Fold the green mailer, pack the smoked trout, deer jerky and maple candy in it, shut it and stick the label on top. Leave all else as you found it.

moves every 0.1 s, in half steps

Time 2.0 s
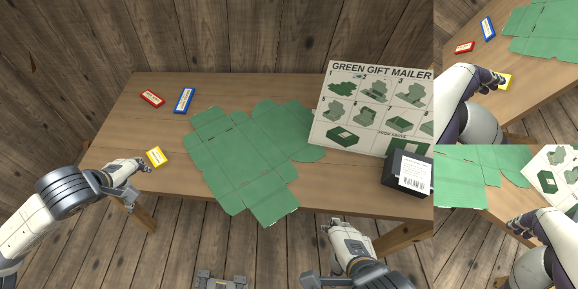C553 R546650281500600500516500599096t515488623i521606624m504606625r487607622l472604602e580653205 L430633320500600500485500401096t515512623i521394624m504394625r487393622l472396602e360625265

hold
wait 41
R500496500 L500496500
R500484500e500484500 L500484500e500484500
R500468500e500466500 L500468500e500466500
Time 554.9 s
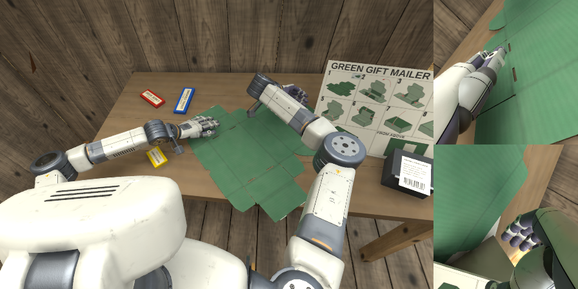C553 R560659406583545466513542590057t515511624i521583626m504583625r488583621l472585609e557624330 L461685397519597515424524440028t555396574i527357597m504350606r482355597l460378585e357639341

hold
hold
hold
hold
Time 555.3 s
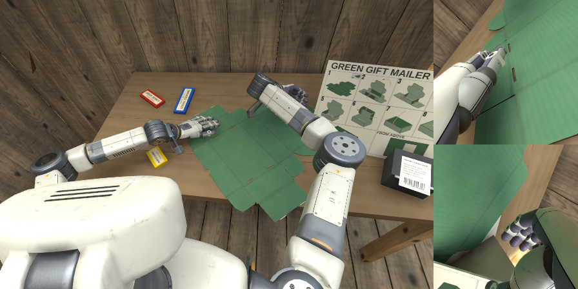C553 R560659406583545466513542590057t515511624i521583626m504583625r488583621l472585609e557624330 L461685397519597515424524440028t555396574i527357597m504350606r482355597l460378585e357639341

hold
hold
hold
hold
Lm500501500
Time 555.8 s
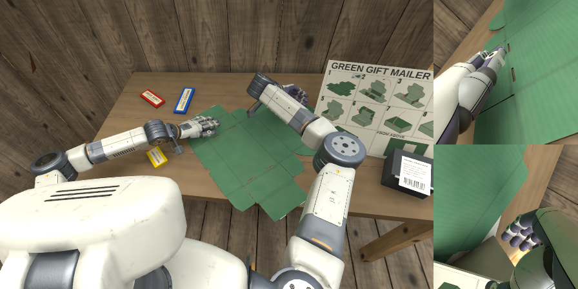C553 R560659406583545466513542590057t515511624i521583626m504583625r488583621l472585609e557624330 L461685397519597515424524440028t555396574i527357597m504350606r482355597l460378585e357639341

Lm500497496
hold
hold
hold
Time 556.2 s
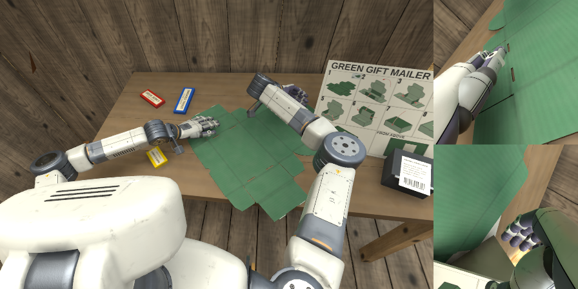C553 R560659406583545466513542590057t515511624i521583626m504583625r488583621l472585609e557624330 L461685397519597515424524440028t555396574i527357597m504350607r482355597l460378585e357639341

hold
hold
hold
hold
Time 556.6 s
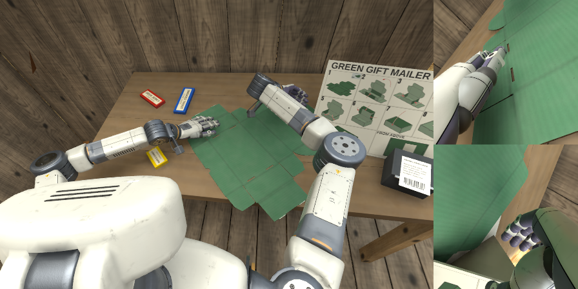C553 R560659406583545466513542590057t515511624i521583626m504583625r488583621l472585609e557624330 L461685397519597515424524440028t555396574i527357597m504350606r482355597l460378585e357639341

hold
hold
hold
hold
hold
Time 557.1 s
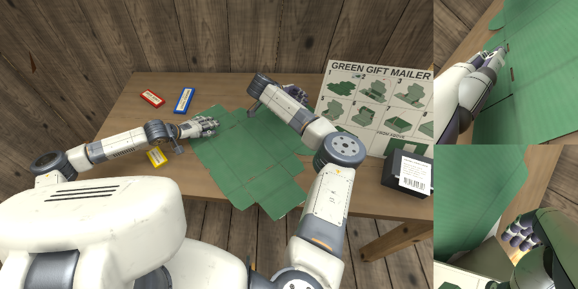C553 R560659406583545466513542590057t515511624i521583626m504583625r488583621l472585609e557624330 L461685397519597515424524440028t555396574i527357597m504350606r482355597l460378585e357639341

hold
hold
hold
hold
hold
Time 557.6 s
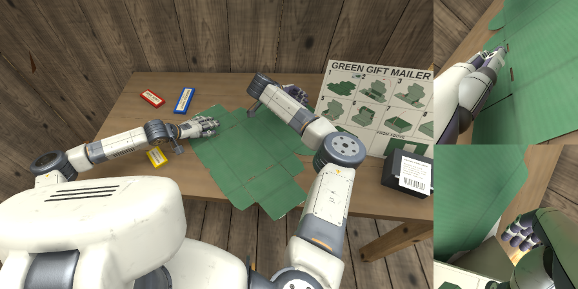C553 R560659406583545466513542590057t515511624i521583626m504583625r488583621l472585609e557624330 L461685397519597515424524440028t555396574i527357597m504350606r482355597l460378585e357639341

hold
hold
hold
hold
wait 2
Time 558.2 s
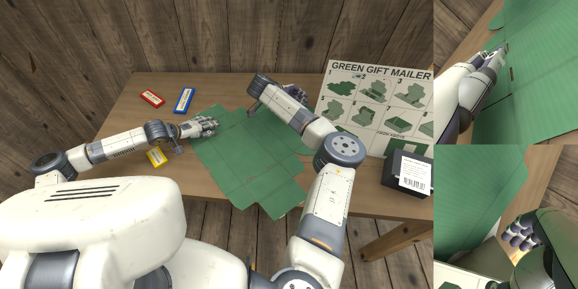C553 R560659406583545466513542590057t515511624i521583626m504583625r488583621l472585609e557624330 L461685397519597515424524440028t555396574i527357597m504350606r482355597l460378585e357639341

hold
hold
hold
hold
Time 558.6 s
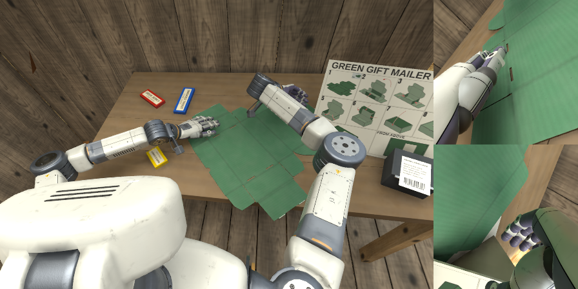C553 R560659406583545466513542590057t515511624i521583626m504583625r488583621l472585609e557624330 L461685397519597515424524440028t555396574i527357597m504350606r482355597l460378585e357639341

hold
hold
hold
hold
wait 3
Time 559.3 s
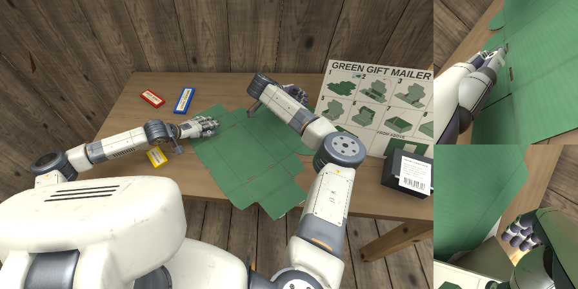C553 R560659406583545466513542590057t515511624i521583626m504583625r488583621l472585609e557624330 L461685397519597515424524440028t555396574i527357597m504350606r482355597l460378585e357639341

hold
L503512530500512500500
L504522557500522500500
L505534553500518500500
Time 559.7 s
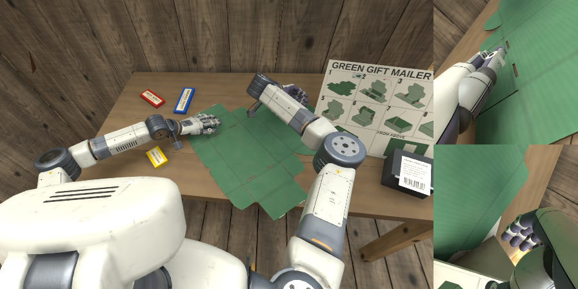C553 R560659406583545466513542590057t515511624i521583626m504583625r488583621l472585609e557624330 L461687402520597513419524446028t555396574i527357597m504350606r482355597l460378585e360638343

L503542525
L499548506500502500500r500500501
L498544499m500497496
L497536489499496502500
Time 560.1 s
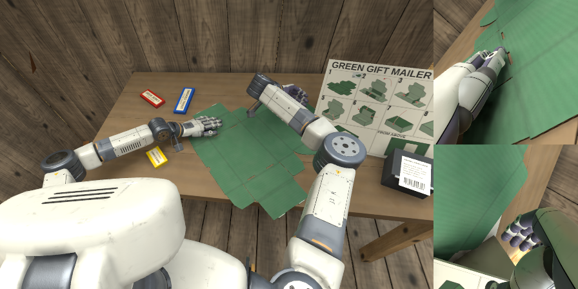C553 R560658406583545466513542590057t515511624i521583626m504583625r488583621l472585609e557624330 L462695406523596514418527449032t555396574i526355595m504344599r482353596l460378585e363641344

L498526480497492505500m500502501r500501500
L496520469496490507500m501504504r500502502
L494518461494488506500i501503504m501505505
L494518461494488506500i502504504m501506505
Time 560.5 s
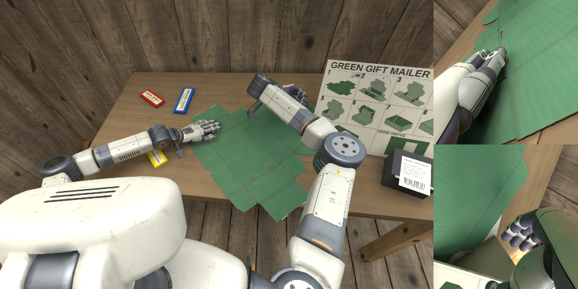C553 R560659406583545466513542590057t515511624i521583626m504583625r488583621l472585609e557624330 L461695400523596517423528443033t555396574i526354594m503343598r482353594l460378585e360644341

L496514469493490507500m502506506r501503504e493506493
L496492481495494508500i502504505m502506505r501504505e496488502
L496468491i502504505m502507506e496474507
L498450496i501504505m501508507r501504505e496466510
